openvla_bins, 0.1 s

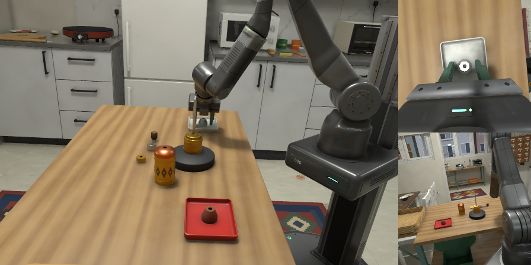R 15 -45 1200, -4 62 78, 100 6 0, 50. Camera 452, 6 -92 -39

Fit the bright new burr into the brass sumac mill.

128 128 128 128 128 128 24
